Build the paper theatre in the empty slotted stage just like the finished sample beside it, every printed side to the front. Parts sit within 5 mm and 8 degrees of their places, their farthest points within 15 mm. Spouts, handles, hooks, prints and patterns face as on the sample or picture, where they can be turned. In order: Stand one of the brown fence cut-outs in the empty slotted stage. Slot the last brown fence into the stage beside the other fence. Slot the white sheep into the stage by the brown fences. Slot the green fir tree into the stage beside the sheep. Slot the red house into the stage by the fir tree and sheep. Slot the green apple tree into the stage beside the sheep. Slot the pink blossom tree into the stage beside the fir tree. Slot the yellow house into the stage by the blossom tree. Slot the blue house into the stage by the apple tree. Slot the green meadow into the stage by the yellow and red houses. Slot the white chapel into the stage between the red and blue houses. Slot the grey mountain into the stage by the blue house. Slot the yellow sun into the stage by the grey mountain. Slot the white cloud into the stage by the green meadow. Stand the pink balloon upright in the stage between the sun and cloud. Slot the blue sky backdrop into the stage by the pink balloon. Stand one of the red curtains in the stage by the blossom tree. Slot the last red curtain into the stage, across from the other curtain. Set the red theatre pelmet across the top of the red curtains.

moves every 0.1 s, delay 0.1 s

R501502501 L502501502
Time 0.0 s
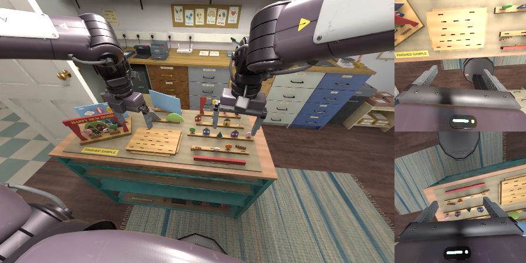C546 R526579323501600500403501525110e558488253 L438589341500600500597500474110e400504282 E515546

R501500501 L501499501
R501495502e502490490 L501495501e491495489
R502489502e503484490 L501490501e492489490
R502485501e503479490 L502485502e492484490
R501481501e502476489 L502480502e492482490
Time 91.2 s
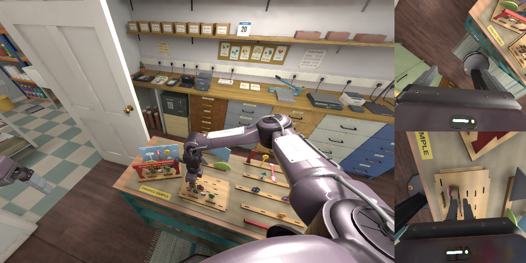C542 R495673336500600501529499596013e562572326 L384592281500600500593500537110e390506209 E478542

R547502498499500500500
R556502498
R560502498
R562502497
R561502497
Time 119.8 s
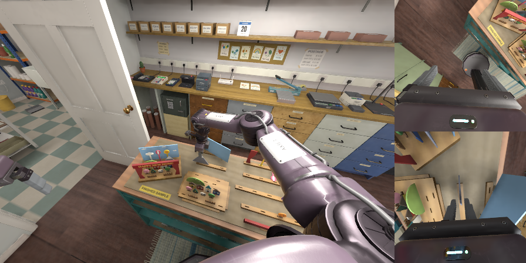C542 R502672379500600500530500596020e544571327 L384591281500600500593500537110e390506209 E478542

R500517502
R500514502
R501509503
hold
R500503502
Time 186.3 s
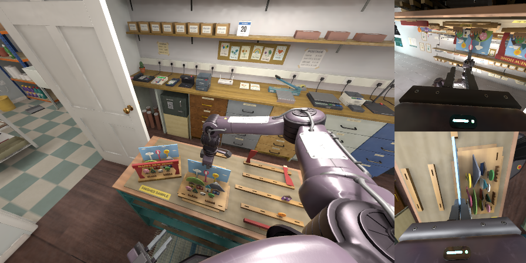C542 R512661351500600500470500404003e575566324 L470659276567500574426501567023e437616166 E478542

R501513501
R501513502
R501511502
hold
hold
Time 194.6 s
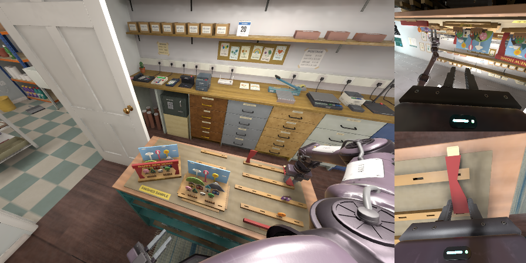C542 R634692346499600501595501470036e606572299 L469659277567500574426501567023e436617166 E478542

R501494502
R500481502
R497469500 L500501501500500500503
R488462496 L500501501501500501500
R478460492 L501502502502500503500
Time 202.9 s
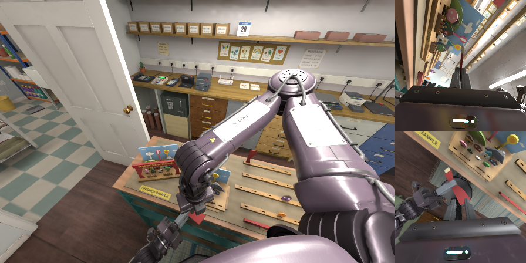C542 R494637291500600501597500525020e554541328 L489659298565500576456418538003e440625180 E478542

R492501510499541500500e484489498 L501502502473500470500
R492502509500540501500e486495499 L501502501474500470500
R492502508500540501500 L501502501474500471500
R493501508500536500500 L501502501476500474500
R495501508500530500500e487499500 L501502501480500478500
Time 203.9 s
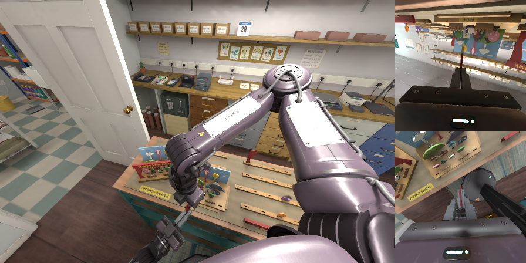C542 R488637297500600500575500434020e550538327 L489659297566501575425501566003e451625181 E478542

hold
hold
hold
R501505501499500500500 L500502501
R502510501
R502514502
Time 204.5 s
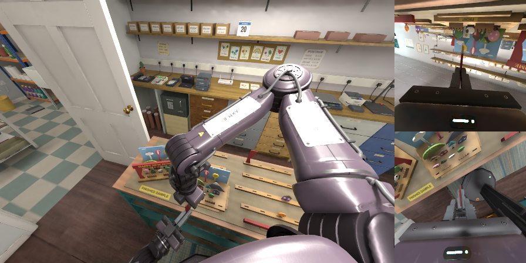C542 R488638296500600500575500434020e550539327 L489659297566501575425500566003e450625181 E478542

R501516502499499500500
R500516502
R500513502
R501508501
hold
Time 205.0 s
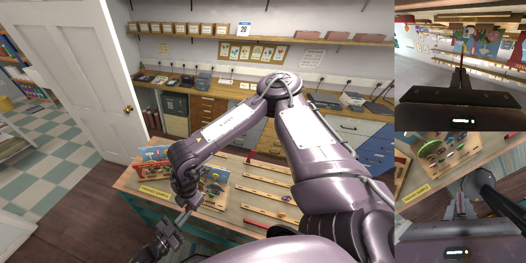C542 R488645296500600499576499434020e549543328 L489659297566501575425500566003e451625181 E478542

R500502502
R500502502500500500480
hold
hold
hold
hold
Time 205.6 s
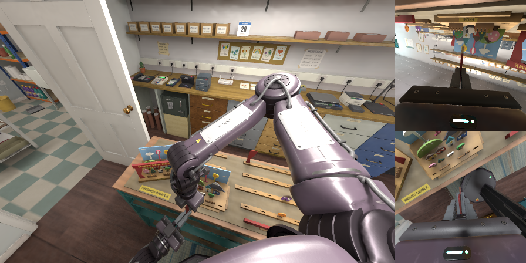C542 R488645296500600499576499434016e548544328 L489659297566501575425500566003e450625181 E478542

hold
hold
hold
L500501502500500500519
hold
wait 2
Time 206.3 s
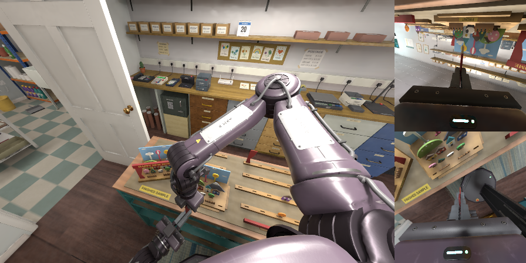C542 R488645296500600499576499434002e548544328 L489659298566501575425500566016e450626181 E478542

L501502501
hold
hold
L499502500
L496502496
L491501491
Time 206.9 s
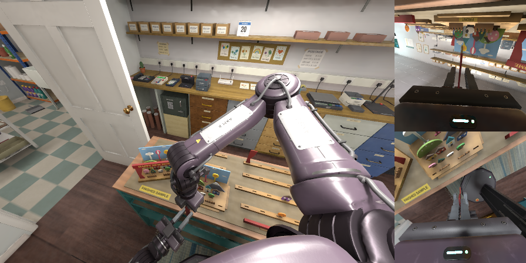C542 R488645296500600499576499434002e548544328 L488659296566501575425500566022e450625180 E478542

R501501503500501500500 L486501485
R500501504500503500500 L482501480
R498501509500509500500 L480501478
R496502516500517500500 L480501477
R493502525500526501500e497501500 L480501477
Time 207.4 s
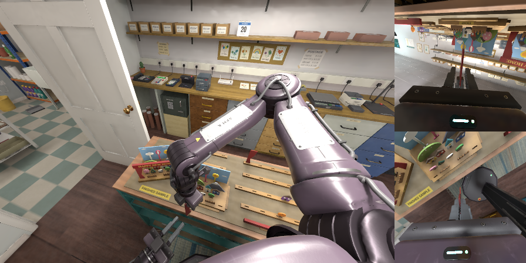C542 R487645300500600499565499424002e549544329 L478659285566501575425500566022e445621171 E478542

R490502534500535501500e496501500 L479502478
R488504540500540500500e493505501 L481502480
R487509542500542500500e488509501 L485501484
R488514538500540500500 L490501490
R491520532500534500500 L495502495
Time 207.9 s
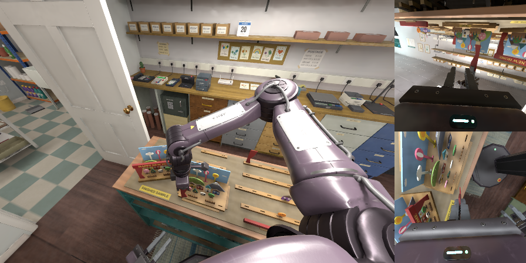C542 R481648320500600499496499400002e549549329 L468659274566501575425501566022e441616164 E478542

R494522523501525500500 L499501499
R496520514501515500500
R498515507500507501500
R500509503
R501505501500500500500
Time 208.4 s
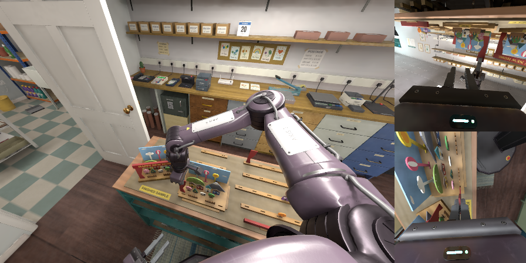C542 R478657326499600500470500405002e546556329 L468659273566501575425500566022e441615164 E478542

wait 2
R501502502
hold
R501503502
R501506501
R500508501
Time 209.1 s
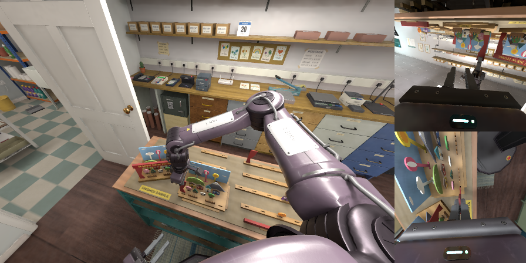C542 R479658326499600500470500405002e546556329 L468659273566501575425500566022e441615164 E478542

R500507501
R500507501
R501508501
R501508502
R501507502
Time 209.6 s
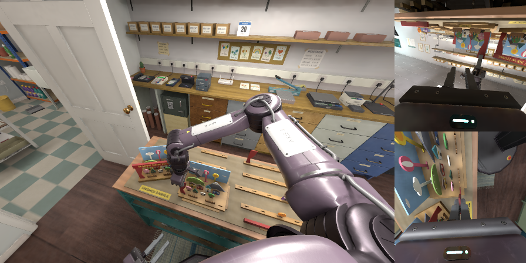C542 R479661326499600500470500405002e545558329 L468659273566501575425500566022e441615164 E478542

R501508502
R501511502
R501511502e490500500
hold
R501507501
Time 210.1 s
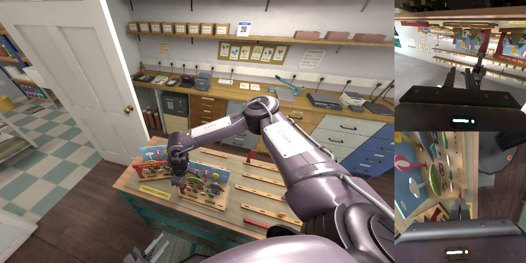C542 R478663327499600500470500405002e544558330 L468658274566501575425500566022e441615164 E478542

hold
L500502502
R501507502500500500510
hold
hold
hold
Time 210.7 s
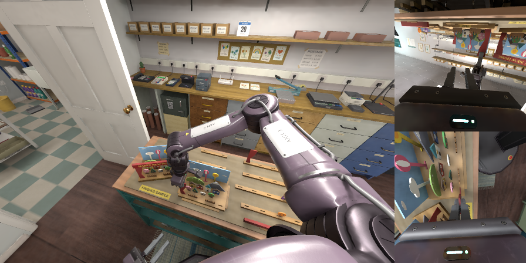C542 R478663327500600500470500405002e544558330 L468658274566501575425500566022e440615165 E478542

hold
hold
R500498501
R501493500
R502485501
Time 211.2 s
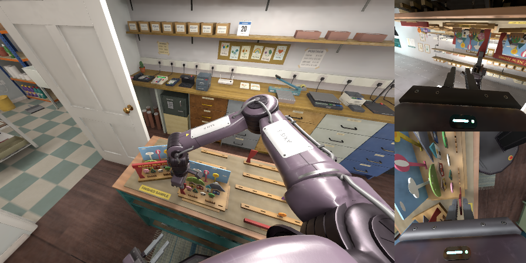C542 R479663326500600500470500405012e544558329 L468658273566501575425500566022e441615164 E478542

R503477503
R508479506
R517488510
R529496516500500500508
R541500522e530491497
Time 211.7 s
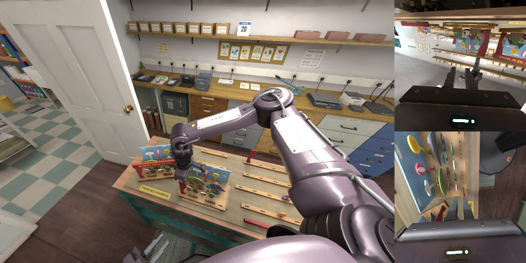C542 R486653330499600501470501405012e554553329 L468658273566501575425501566022e441615164 E478542

R549502526e537491494
R553502529e540493491 Le496495497
R555502529e539495489
R555502529e538495486
R555503529e534496485
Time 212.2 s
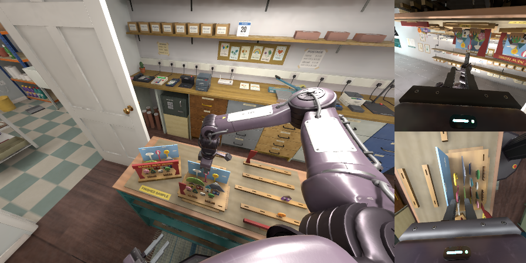C542 R515654345499600501470500405020e577551323 L468659273566501575425500566022e440615164 E478542

R554502529
R555502529e531503483
R556503529499500499500e527507484
R555503530e521502486
R555503530
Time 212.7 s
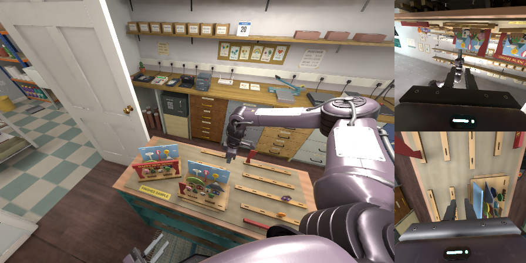C542 R546654360500600500470500404020e591553315 L467659273566501575425500566022e439615164 E478542

R555502530
R555502529
R552502527
R547503525
R538504521
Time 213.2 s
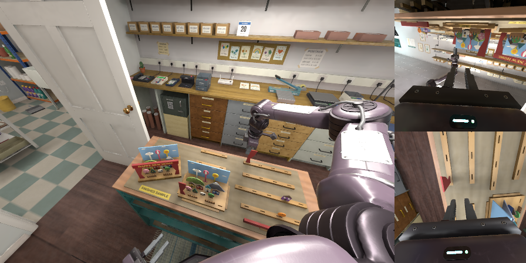C542 R575654375500600500470500404020e594554313 L467658273566501575425500566022e439615164 E478542

R526505515
R514507510
R507508506
R503507503e508503496
hold
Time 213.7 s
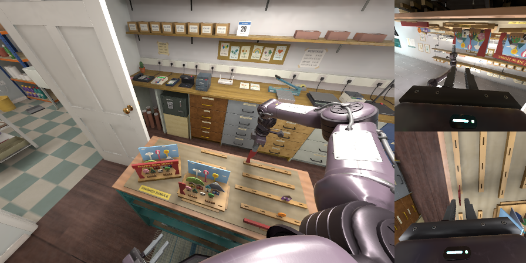C542 R582656379500600500471500404020e592557315 L467659273566501575425500566022e439615164 E478542

hold
hold
hold
R501506503
R502511503
R502515503
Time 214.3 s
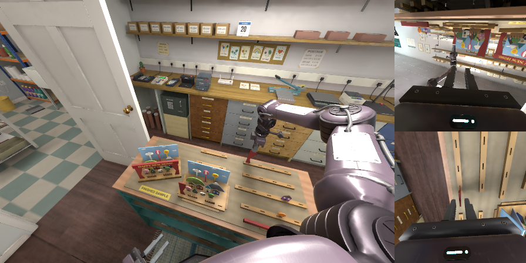C542 R583658379500600500470500404020e592558315 L467659273566501575425500566022e439615164 E478542

R501517503
R501517503
R501514503
R501509503
R501505502
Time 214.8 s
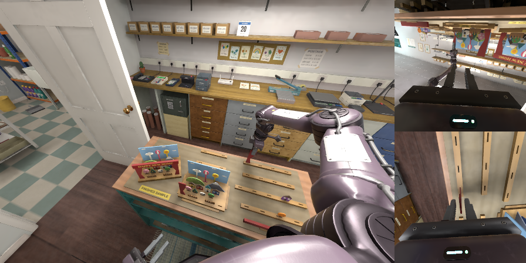C542 R583665379500600500470500404020e590561316 L467659273566501575425500566022e439615164 E478542

hold
R501503502500500500480
hold
hold
hold
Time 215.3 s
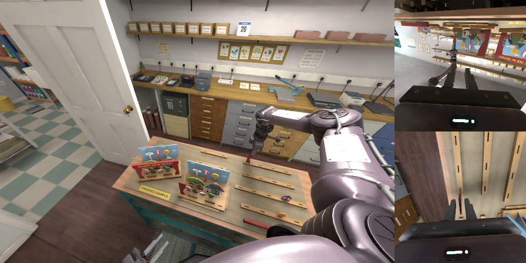C542 R583665379500600500470500404012e590561316 L467659273566501575425500566022e439615164 E478542

hold
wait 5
R501503503
hold
hold
R501499503
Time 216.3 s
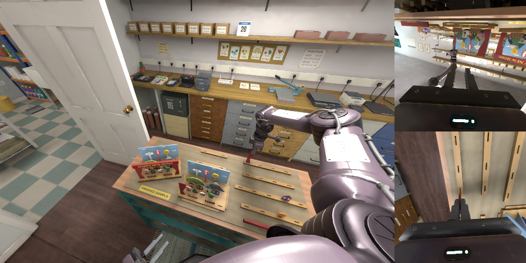C542 R583665379500600500470500404002e590561316 L467659273566501575425500566022e439615164 E478542

R501493503
R500483502500498500500
R499475500500495500500
R496479496499487500500
R492487491499478500500
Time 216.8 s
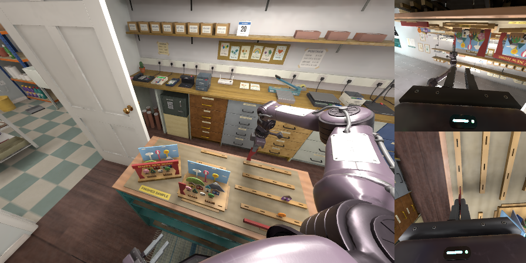C542 R582655378500600500477500403002e594557314 L467659273566501575425500566022e439615164 E478542

R486496484500467500500e518488484
R479501477500459500500e519491483
R473502470499456500500e521499481
R470502466499455501500e518501482
R468503463499454501500
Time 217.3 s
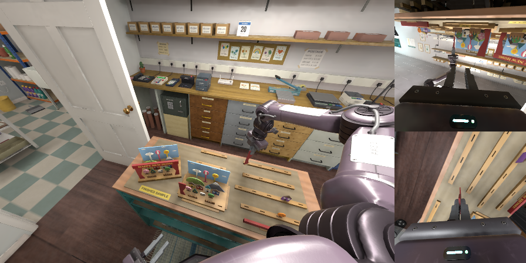C542 R571653365500600500546500411002e601554307 L467659273566501575425500566022e439615164 E478542

R466502462500454500500
R466502461500454500500
R466502462499454501500
R466502462499454501500e501497498
R467503461499454500500e497495503
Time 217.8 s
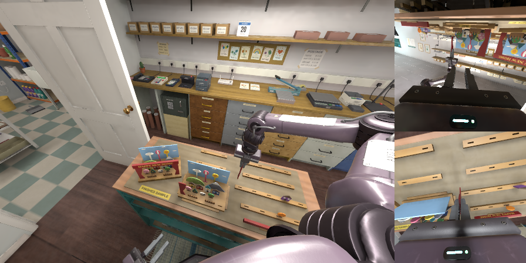C542 R552653343500600500598500481002e604554304 L467659273566501575425500566022e439615164 E478542

R466502461499454500500e494496507
R467502461499454500500e488496512
R469502464500454500500e486500514
R472502467500455501500
R477503473499458501500
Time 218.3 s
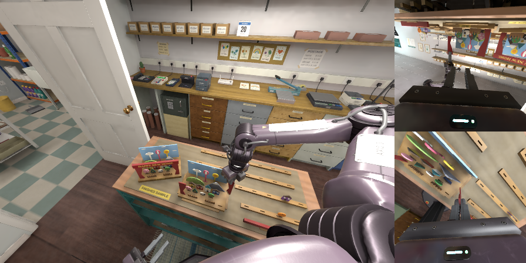C542 R534653321501600501576499565002e599554310 L467659273566501575425500566022e440615164 E478542

R482504480499462500500
R488509487499471500500
R494512494499482501500
R498512499500492501500
R500509501500497500500
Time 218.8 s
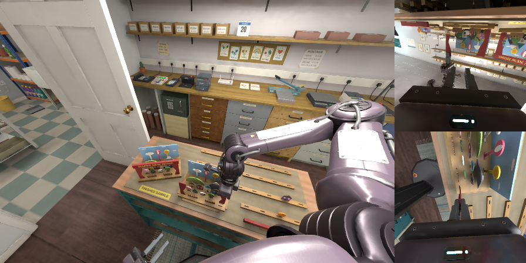C542 R526656312500600500531500595002e593555315 L468659273566501575425500566022e440615164 E478542

hold
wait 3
R501502501
R501501501
hold
hold
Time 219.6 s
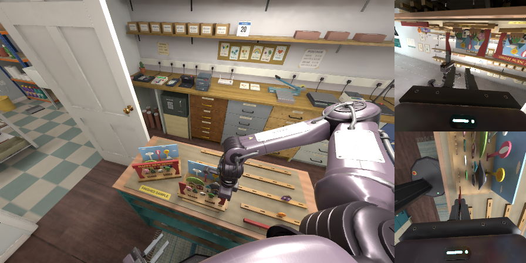C542 R526657312500600500529500596002e592555315 L468659273566501575425500566022e440615164 E478542

hold
R500505501
R500508501
R500508501
R501507502
R501507502e498505503
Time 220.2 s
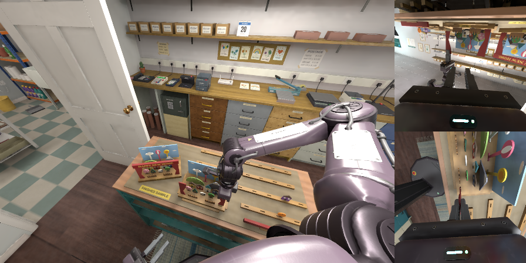C542 R525659311500600500529500596002e591556316 L468659273566501575425500566022e440615164 E478542

R501508501e499507502
R501508501
R500508501
R500510501
R501511501
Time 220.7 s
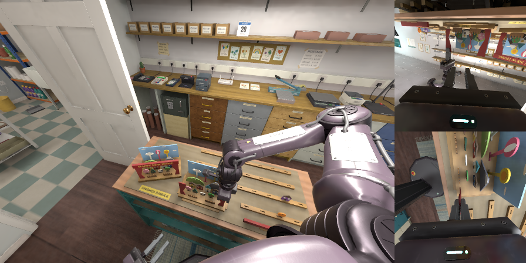C542 R525663312500600500529500596002e591559316 L467659273566501575425500566022e440615164 E478542

R501509501
hold
hold
R501506502
R501506502499500500510
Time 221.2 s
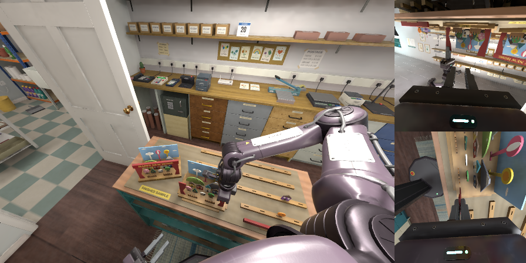C542 R525664312500600501529499596002e591559317 L468659274566501575425500566022e440615165 E478542

hold
hold
hold
hold
hold
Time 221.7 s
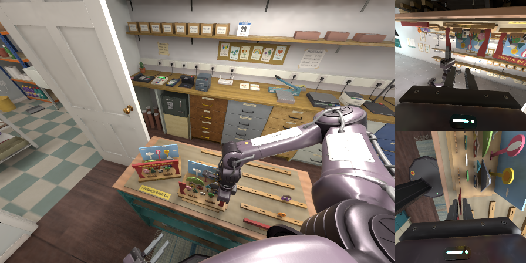C542 R526665312500600500529500596012e590560317 L468659274566501575425500566022e440615164 E478542

hold
R500497501
R501491501
R502483501
R503478501
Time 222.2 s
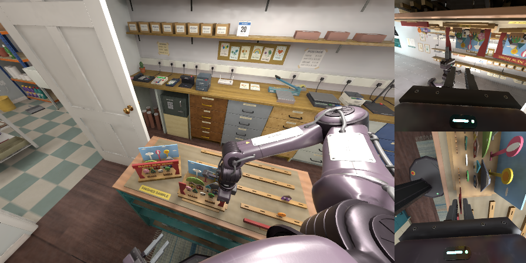C542 R526661311500600500529500596012e592558315 L468659273566501575425500566022e440615164 E478542

R509482498
R517491494500500500516
R530499490
R540505485
R547512482
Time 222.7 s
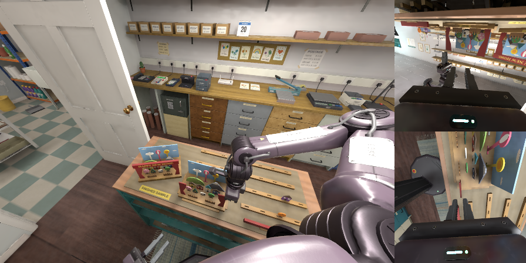C542 R536655307500600500529500596025e607558301 L468659273566501575425501566022e440615164 E478542

R552519479
R553526478
R553531479e523496432
R552534480e514484446
R549534481e507480461
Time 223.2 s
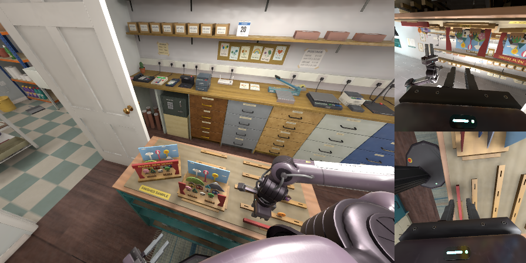C542 R564667295500600500530500596028e621557268 L467659274566501575425500566022e439615165 E478542

R542533485e502480481
R533532489e499486500
R521526494e498491510
R511519497e498496510
R504513499
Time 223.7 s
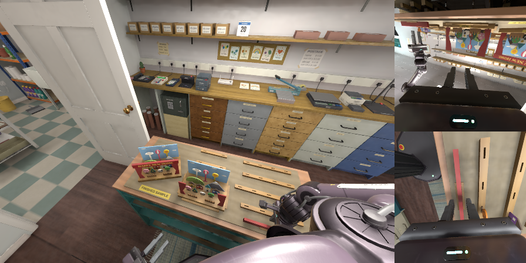C542 R582683288500600500529500596028e621553270 L467659274566501575425500566022e439615165 E478542

R501507500
hold
hold
hold
hold
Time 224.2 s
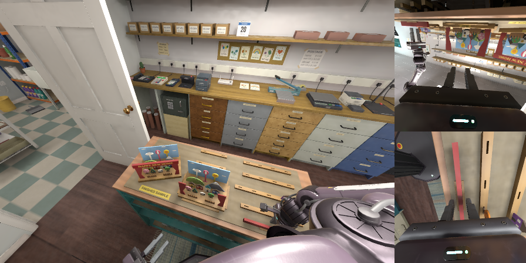C542 R582685287500600500529500596028e621553271 L467659274566501575425500566022e439615165 E478542

R501505502
R501508501
R501511501
R500513502e497503510
R500513501
